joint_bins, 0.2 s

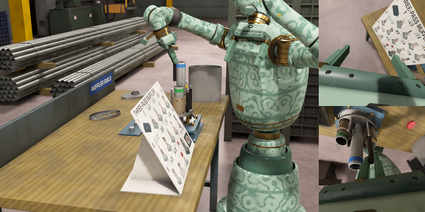R joints 125 15 -100 75 -91 129 20, 464 -54 314, -42 3 -91, -7 -100 0, 13. L joints 103 83 -49 118 -147 137 -5, 443 449 388, 50 16 -85, 30 -95 0, 110. Torso joints 247. Base. Camera 1129 1540 602, -33 -90 -28, -94 35 -1

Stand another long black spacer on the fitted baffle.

125 128 128 129 127 124 131 22 128 128 128 128 128 128 128 255 128 128 128 128
